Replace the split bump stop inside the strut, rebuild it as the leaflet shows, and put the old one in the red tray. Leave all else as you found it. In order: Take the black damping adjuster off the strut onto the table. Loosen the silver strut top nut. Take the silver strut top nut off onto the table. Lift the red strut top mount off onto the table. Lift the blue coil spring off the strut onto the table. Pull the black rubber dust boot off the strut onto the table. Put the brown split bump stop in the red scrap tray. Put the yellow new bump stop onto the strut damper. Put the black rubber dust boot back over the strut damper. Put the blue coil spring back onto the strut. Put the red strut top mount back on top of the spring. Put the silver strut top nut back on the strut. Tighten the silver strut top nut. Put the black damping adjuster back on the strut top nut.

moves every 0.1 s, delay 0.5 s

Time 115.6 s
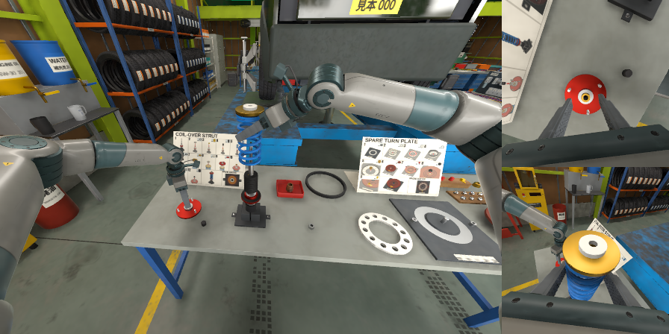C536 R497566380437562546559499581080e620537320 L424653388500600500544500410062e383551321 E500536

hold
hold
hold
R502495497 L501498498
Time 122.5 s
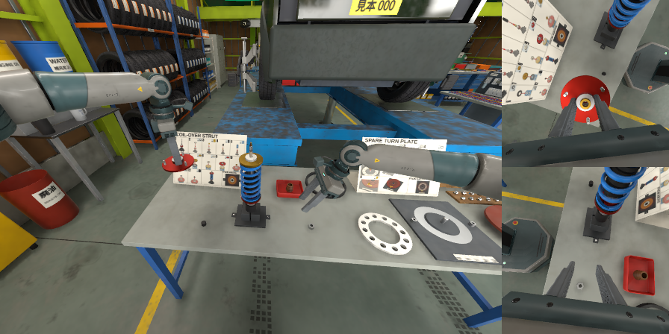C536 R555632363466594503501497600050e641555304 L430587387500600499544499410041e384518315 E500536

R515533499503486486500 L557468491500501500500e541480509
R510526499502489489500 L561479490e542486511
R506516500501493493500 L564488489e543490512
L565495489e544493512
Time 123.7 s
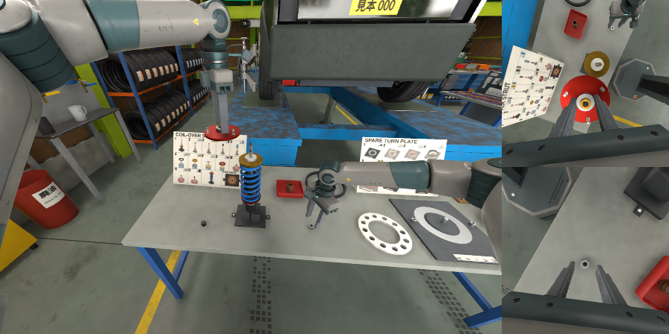C536 R568656363499600500464500593050e631558314 L483557380499600500543500410041e422500321 E500536

L502509498
L499504498
R499499498
hold
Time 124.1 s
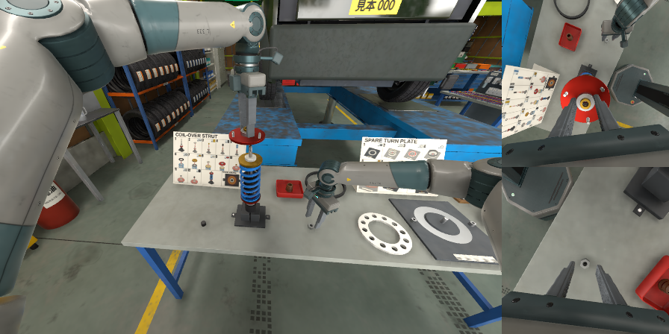C536 R568656363499600500465500593050e631558314 L500560377499600500543500410041e434501323 E500536

hold
hold
hold
R498498500 L498498499
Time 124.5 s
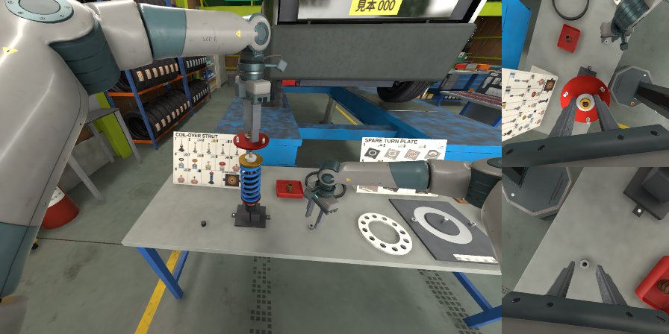C536 R568656363499600500464500593050e631558314 L501563377500600500543500410041e435501324 E500536

L497498499
hold
hold
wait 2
R500504498 L498502498
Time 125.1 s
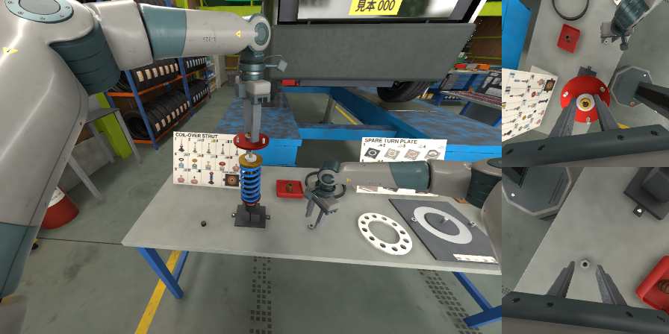C536 R567656363499600500465500593050e631558314 L501563377500600500543500410041e434501324 E500536

R500510498 L498507499
R501517498 L498512499
R500520499 L498514499
R500519499 L498514499
R500515499 L498514499
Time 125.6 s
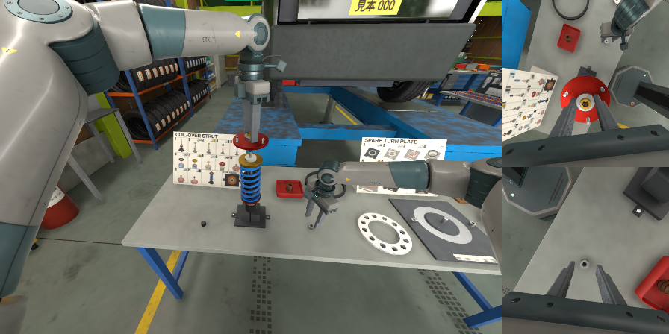C536 R567656363499600500465500593050e631559314 L501563377500600500543500410041e434501324 E500536

R500509498 L499514498
R499504498501500499460 L499514498
R499500499501500499460 L499515498
R499499499500500500461 L499514498
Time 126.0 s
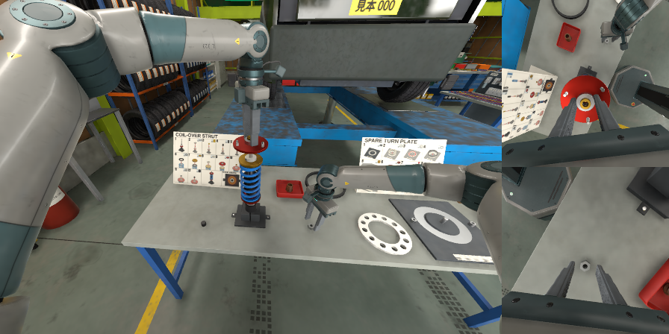C536 R568662363499600500464500593050e630562314 L501568377500600500543500410041e433503325 E500536

L498513499
L499511498
L499507498
L499503498500500500521
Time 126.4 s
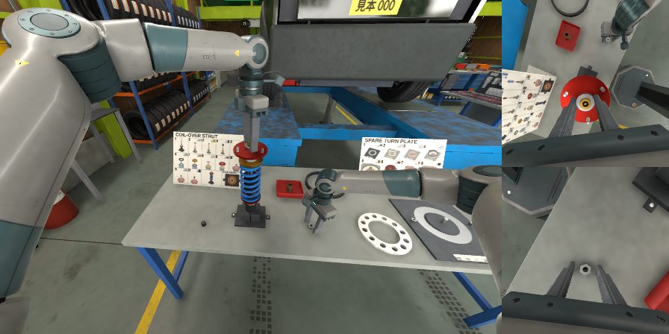C536 R568666362500600500464500593025e630564315 L501574377500600500543500410041e432506326 E500536

hold
hold
hold
hold
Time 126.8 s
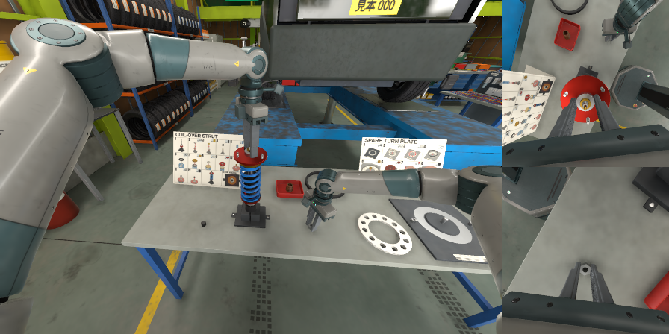C536 R568666362499600500465500593023e630564314 L500579377500600500543500410041e431508327 E500536

hold
R499491499 L499491499
R499481499 L499481499
R498464499501495500500 L499463499
R497450499500490500500e503474498 L495451497e507481489
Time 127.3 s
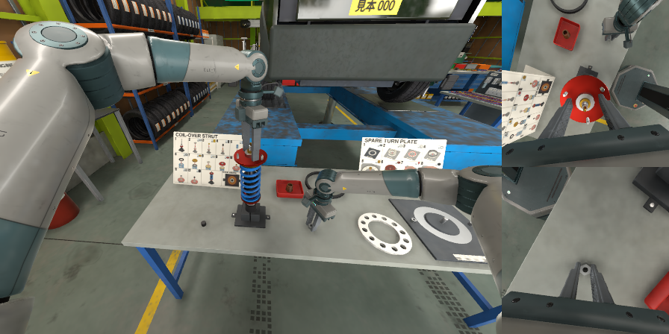C536 R568666363499600500465500594023e630564315 L500580377500600500543500410062e431508327 E500536

R496439499500485499500e501467499 L480453494
R495434499500481499500 L462465490500499500488
R494433500500479499500 L445484488
R494433500499478499500 L437497486
R494433500499477500500 L434505485500499500500
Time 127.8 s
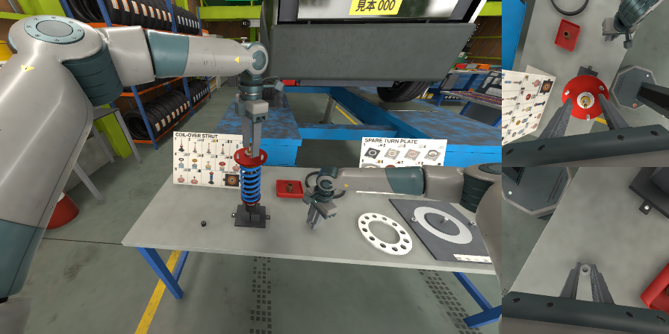C536 R568658362499600501462499592023e632559313 L501572377500600500543500410062e432504325 E500536

R495432500499477500500e496469498 L434509485
R495432499500478500500e494467498 L438517485500499500500
R495432499500478499500 L443527486e450515485
R495433499500478499500 L453541489499499500500e458521491
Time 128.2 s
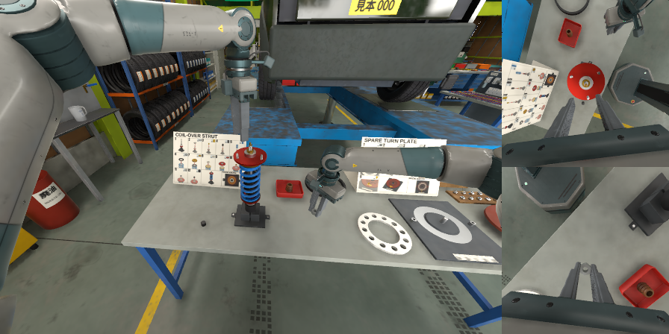C536 R566635363500600501441499581023e632547312 L487561375500600500544500410050e418499320 E500536

R494433500500477499500 L464551492499499500500e467525497
R492436501500477500500 L477560495e478529504
R489439502500478500500 L487564496500499500500e486530508
R485444502499478500500 L493565497500499500500e491531511
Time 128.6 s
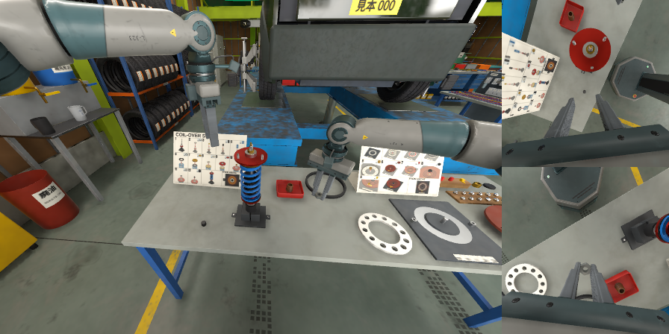C536 R565611363499600500421499562023e632535310 L465565370500600501545501411050e397502313 E500536

R479449503500478499500 L495566497e494531512
R472455505500478499500 L496566497500499500500
R466462506500478500500 L495566497
R460467508500477500500 L495566498
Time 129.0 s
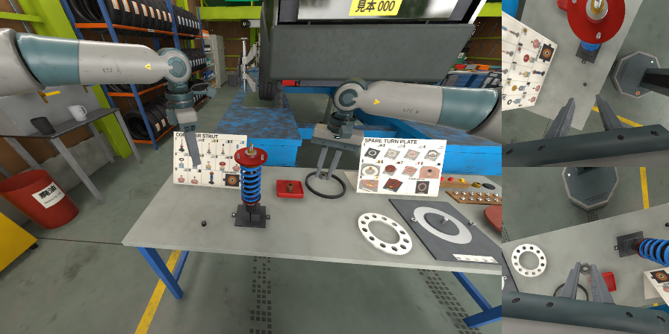C536 R563588364500600501407499537023e629525310 L453584367500600500546500411050e387511313 E500536

R455474508500477500500 L495566498500499499500e499535512
R449480510501478500500 L496566498e502534512
R443485511501478500500 L496565498
R439489512501478500500 L496564498501499500500
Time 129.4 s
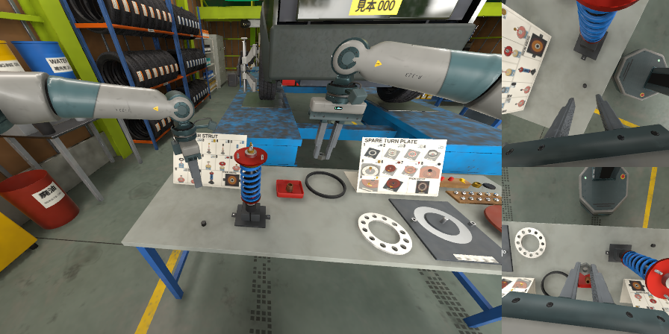C536 R555570365500600500401500511023e619517314 L451608367500600500547500412050e385522317 E500536

R437492513501477500500e440496521 L496560498
R436494513501478500500e437497519 L497548498
R437496513501478500500e436499516 L498533498
R446502510501481500500 L500517499
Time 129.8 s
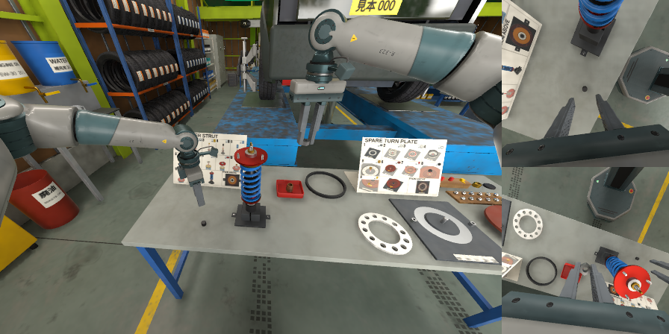C536 R538562369500600500402500483023e603513321 L450632366500600499548499412050e385534321 E500536

R458508508501485501500
R475515504501491501500
R489516502 L501499499
R497512500
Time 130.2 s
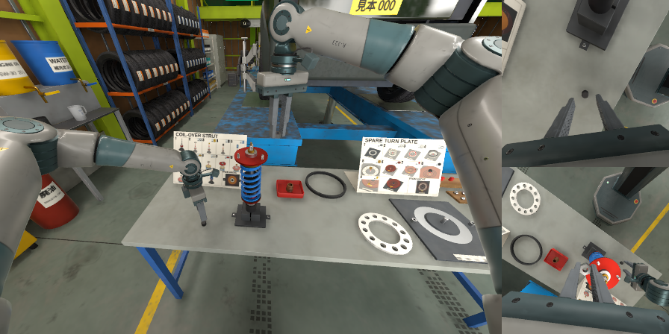C536 R516559374501600500410500456023e581512328 L448652366500600500549500413050e387545324 E500536

hold
hold
R501499498
hold
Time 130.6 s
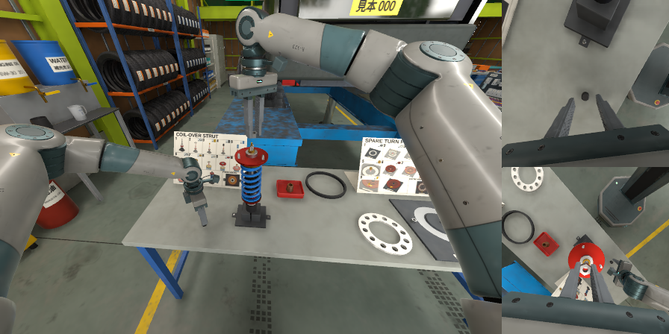C536 R502563377501600500419501442023e571515331 L448656366500600500549500413050e387546324 E500536

hold
hold
R502499499 L502499499
R503499499 L503498500
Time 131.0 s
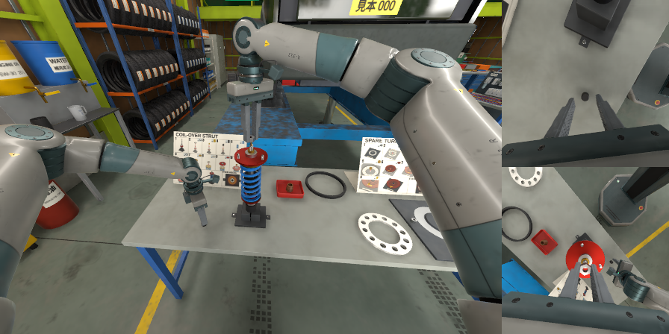C536 R501565377500600500419500441023e571516331 L448656366500600500549500413050e387546324 E500536

hold
R503499498
L501499499
hold
hold
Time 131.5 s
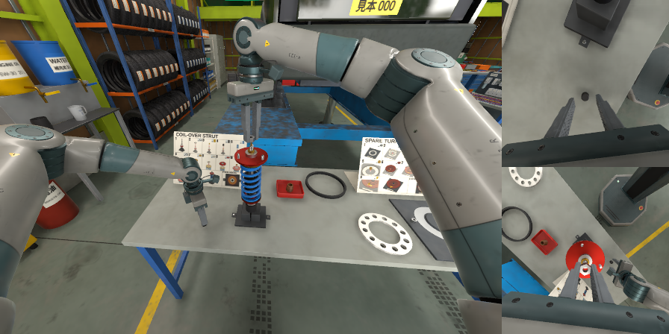C536 R501565377500600500419500441023e572516331 L448656366500600500549500413050e387546324 E500536

R501503499
R501507499
R501511499 L501499499
R501511499
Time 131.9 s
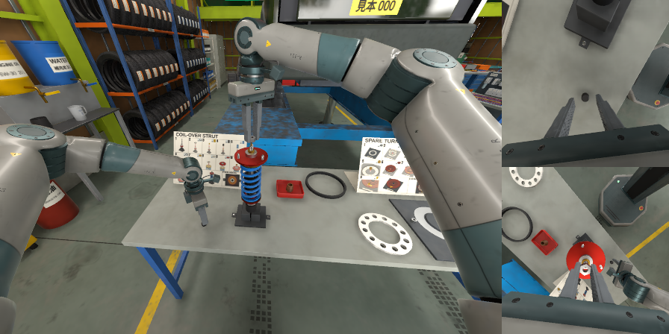C536 R502565377500600500419500441023e572516331 L449655366500600500549500413050e387546324 E500536

R501511499
R500510499
R500509499
R501508499
R501505498
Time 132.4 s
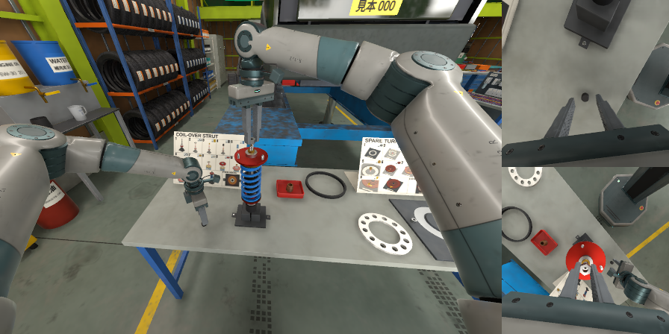C536 R502568377500600500419500441023e573517332 L449656366500600500549500413050e387546324 E500536

hold
hold
R501500499500523500500
R501500499500546500500e497493497
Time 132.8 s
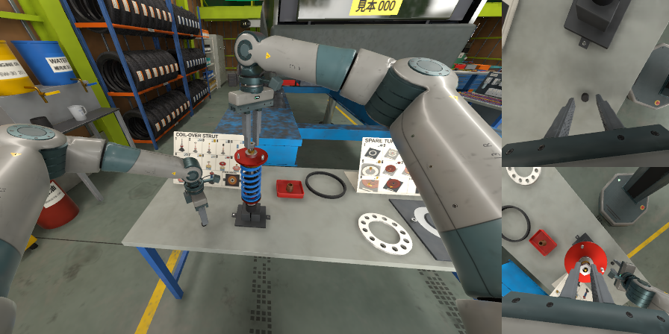C536 R502572377500600500419500441023e573519333 L449656366500600500549500413050e387546324 E500536

R501500499500562500500
R502500499500566500500
R502500499500567500500
R502500499500568500500e496489496
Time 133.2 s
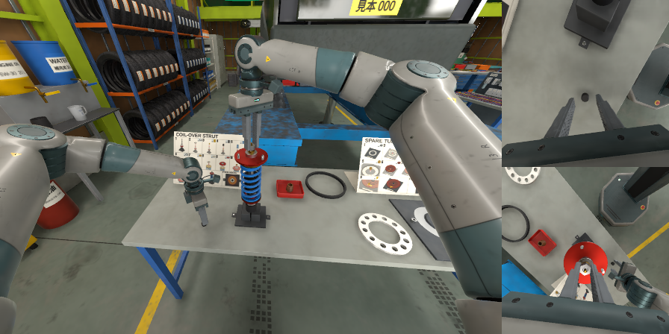C536 R502573377500600500418500443023e573520333 L449656366500600500549500413050e387546324 E500536

R502500499500568500500
R502500499500568500500
R503500499500567500500
R503500499500567500500e495487494
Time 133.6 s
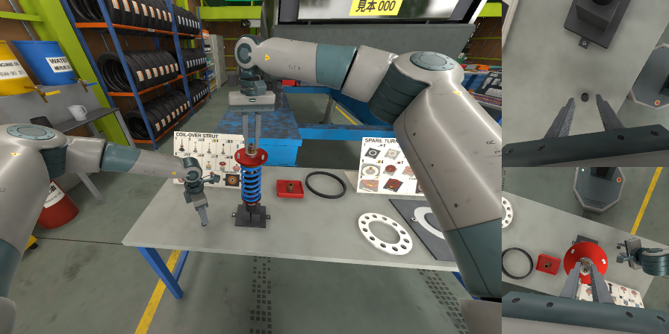C536 R502572377500600500400500501023e573516331 L449655366500600500549500413050e387546324 E500536

R503500498500568500500
R503500498500568500500
R503500498500568500500
R503500498500567500500e493487493
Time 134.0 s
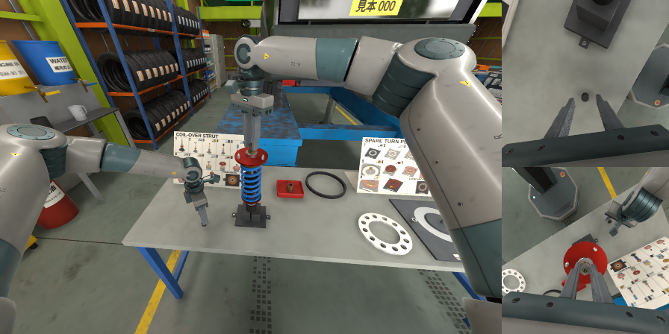C536 R501573377500600500442500582023e572511329 L449655366500600500549500413050e388546324 E500536

R503500497500567500500
R503500497500568500500
R503500497500568500500
R503500497500568500500e488485491
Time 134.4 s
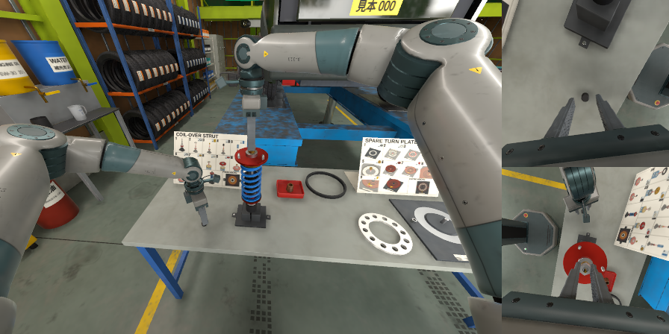C536 R502573377500600500521500598023e571506326 L449656366500600500549500413050e388546324 E500536

R502500497500567500500
R502500497500567500500
R502500497500567500500
R502500497500568500500
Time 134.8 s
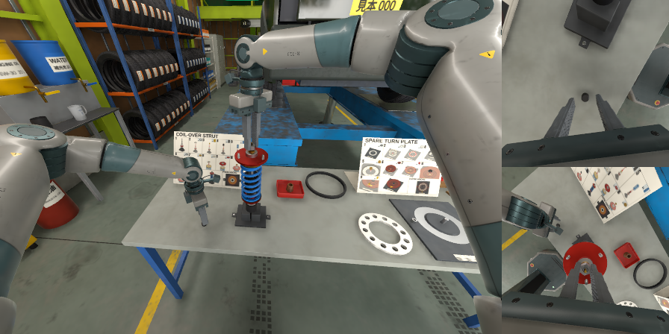C536 R502573377500600500587500550023e568500323 L449655366500600500549500413050e388546324 E500536

R501500497500568500500e481485489
R501499497500568500500
R501499497500567500500
R501500497500563500515
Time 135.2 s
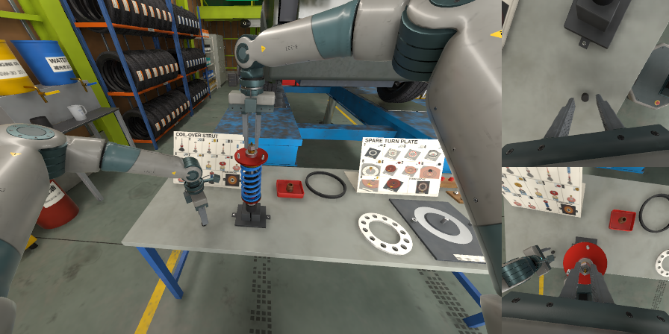C536 R502572378500600500595500470023e564494319 L449655366500600500549500413050e388546324 E500536

R501499497500544500500
R501499498500523500500
hold
R501500499500497500500
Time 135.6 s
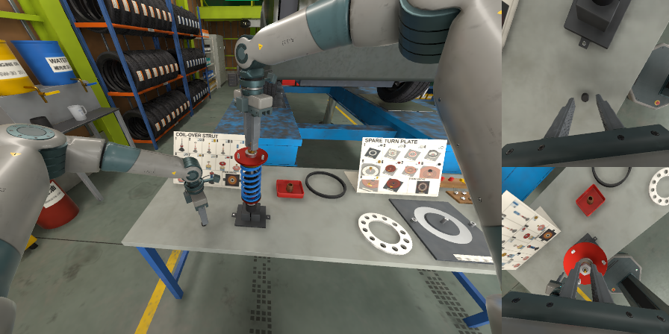C536 R502573378500600500541500409023e558488314 L449655366500600500549500413050e387546324 E500536

R501500499500476500500e517518516
R501499498500454500500e533533528
R502499500500440500500
R503499501500435501500
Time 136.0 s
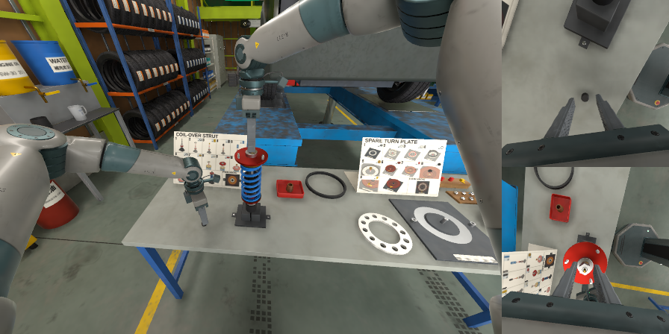C536 R502573377500600500493500400038e555485312 L449655366500600500549500413050e388546324 E500536

R502499499500433500500
R500498498500433500500
R500498498500433500500
R501499499500433500500
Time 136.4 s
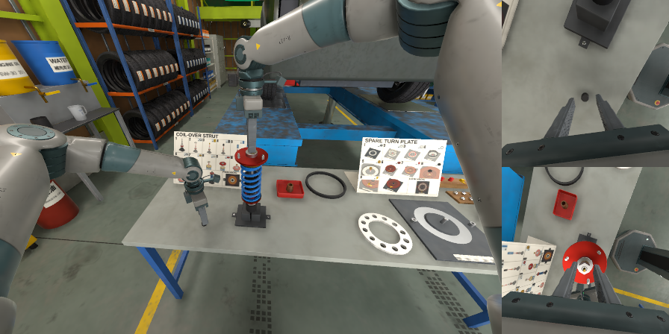C536 R502573377500600500518500402038e560489316 L449655366500600500549500413050e388546325 E500536

R502500499500432500500
R502500499500432500500
R501500498500433500500
R500499498500433500500e502516508
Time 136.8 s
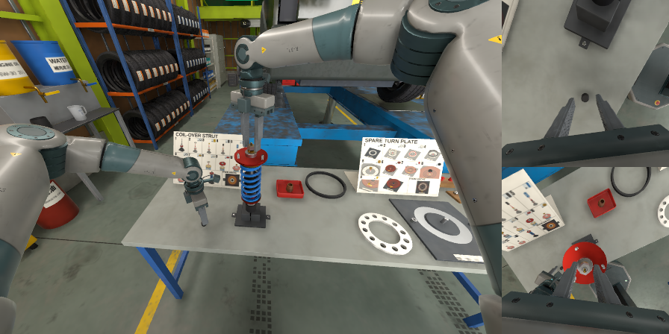C536 R502573377500600500589500455038e568500323 L449655366500600500549500413050e387546324 E500536

R501499499500435500500e501511505
R501499499500437500500
R501499499500437500500e500512506
R501499499500435500500
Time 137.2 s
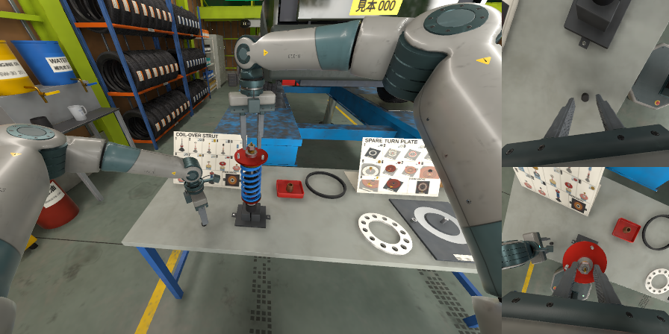C536 R502573377500600500593500536038e571506327 L449655366500600500549500413050e387546324 E500536

R501500499500433500500
R501500498500432500500
R501499498500432500500e499514507
R501499498500433500500
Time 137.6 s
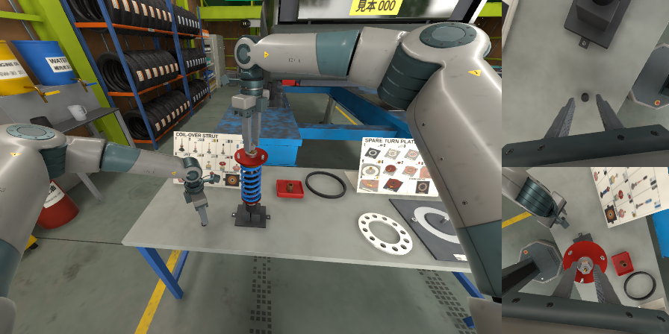C536 R502573377501600500540500592038e572510328 L449655366500600500549500413050e387546324 E500536

R501499499500433500500
R501500499500433499500
R501499499500432499500
R501499498500432500500e497511505
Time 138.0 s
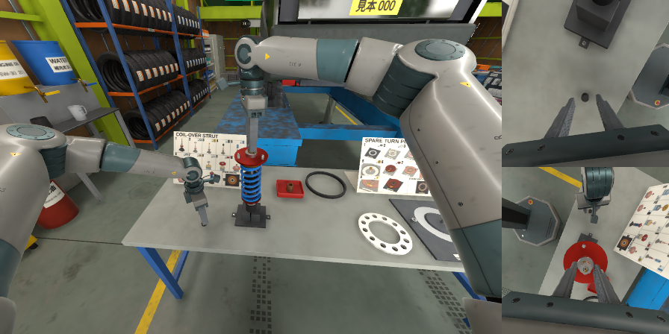C536 R502573377500600500460500592038e573515331 L449655366500600500549500413050e387546324 E500536

R501499498500432500500
R501499498500434500500
R501499499500451500500
hold
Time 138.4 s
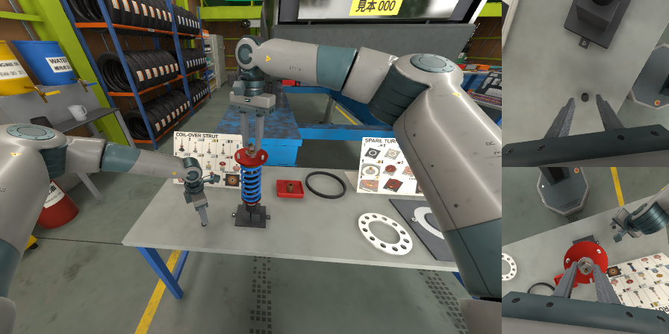C536 R502573377500600500405500532038e573519332 L449655366500600500549500413050e387546324 E500536

R501499499
R501500498500498500462
hold
hold
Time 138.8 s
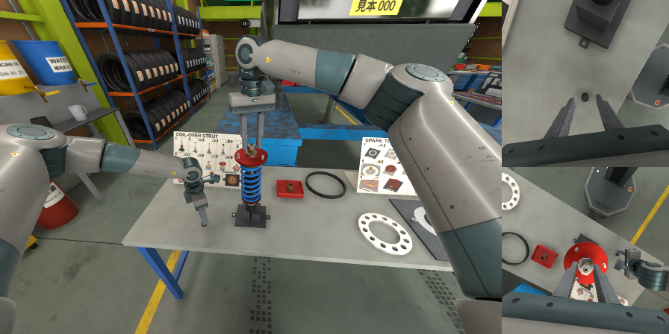C536 R502573377500600500412500453038e573522334 L449655366500600500549500413050e387546324 E500536

hold
hold
hold
R501499499501524500500
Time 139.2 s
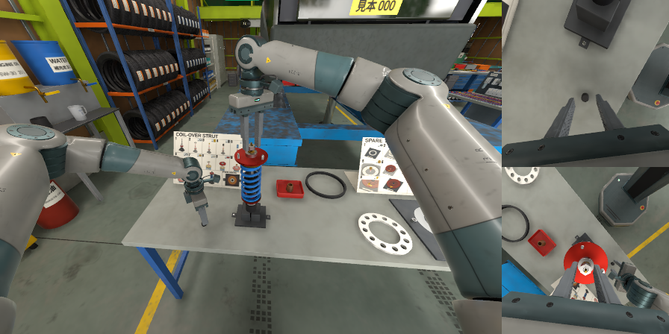C536 R502573377500600500419500441023e573523334 L449655366500600500549500413050e387546324 E500536

R501499499500547500500
R501499499500562500500e497490497
R502499499500566500500
R502499499500567500500
R502499499500568500500
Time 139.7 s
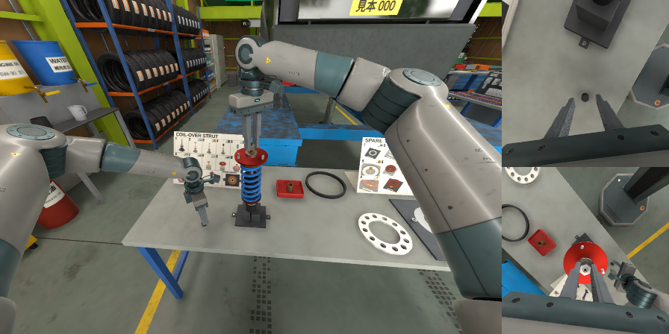C536 R502573377500600500416500446023e573523334 L449655366500600500549500413050e387546324 E500536

R502499499500568500500
R502499499500568500500e496488495
R503499499500568500500
R503499499500568500500
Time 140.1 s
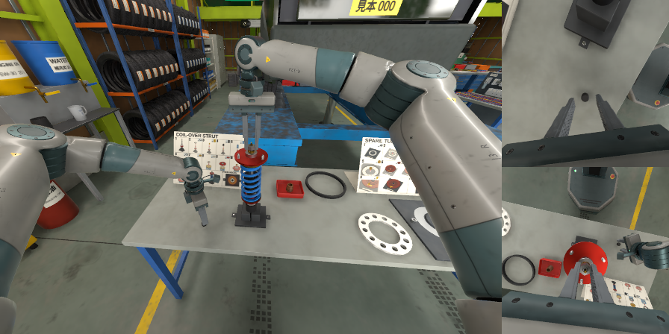C536 R502573377500600500402500522023e573519332 L449656366500600500549500413050e388546324 E500536

R503499498500567500500
R503499498500567500500
R503499498500567500500e494487495
R503499498500568500500
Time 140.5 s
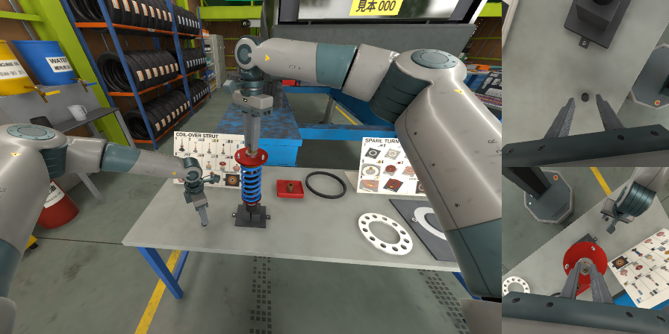C536 R501573377500600500451500587023e573514330 L449655366500600500549500413050e388546324 E500536

R503499497500568500500
R503499497500568500500
R503499497500568500500e491486493
R503499497499567500500
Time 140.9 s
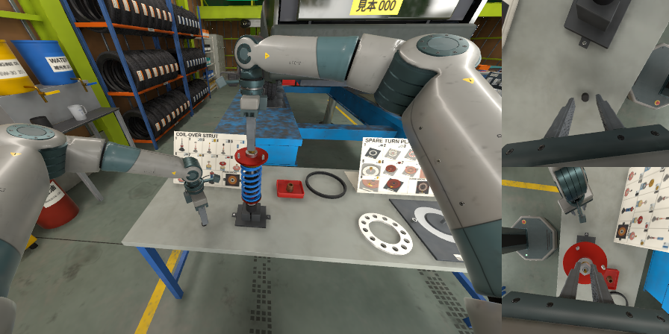C536 R501573377500600500531500595023e572510328 L449655366500600500549500413050e388546324 E500536

R502499497499567500500
R502499497499567500500
R502500497499568500500e488485492
R502500497500568500500
